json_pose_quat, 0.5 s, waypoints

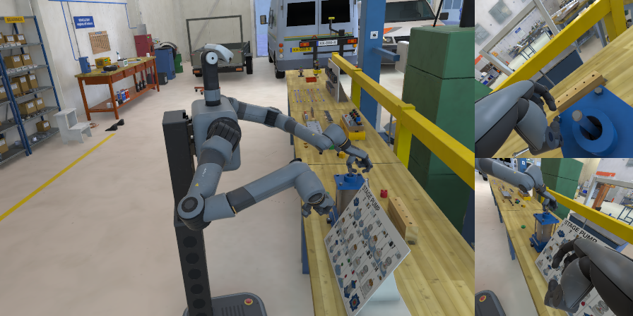R 330 -382 283, -17 38 -91, 91 42 1, 11, tips 17 28 107, 26 65 108, 6 44 75, -13 40 67. L 675 -37 233, 7 -2 -100, -96 26 -8, 10, tips 18 -28 108, 26 -64 109, 6 -44 75, -13 -40 67. Base. Camera -33 -1383 933, 11 92 -38, 99 -15 -7
{"right": {"position": [0.330, -0.382, 0.283], "rotation": [0.178, -0.525, -0.824, -0.117], "gripper": 0.011, "thumb": [0.017, 0.028, 0.107], "index": [0.026, 0.065, 0.108], "middle": [0.006, 0.044, 0.075], "ring": [-0.013, 0.040, 0.067]}, "left": {"position": [0.675, -0.037, 0.233], "rotation": [0.022, -0.609, 0.792, -0.030], "gripper": 0.010, "thumb": [0.018, -0.028, 0.108], "index": [0.026, -0.064, 0.109], "middle": [0.006, -0.044, 0.075], "ring": [-0.013, -0.040, 0.067]}, "base": [0.000, 0.000, 0.000]}

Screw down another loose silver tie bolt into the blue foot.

{"right": {"thumb": [0.018, 0.027, 0.107], "index": [0.025, 0.065, 0.108], "middle": [0.006, 0.044, 0.074]}, "left": {"position": [0.676, -0.037, 0.225], "rotation": [0.022, -0.610, 0.792, -0.030], "gripper": 0.002, "thumb": [0.018, -0.033, 0.108], "index": [0.026, -0.059, 0.109], "middle": [0.006, -0.044, 0.074]}}
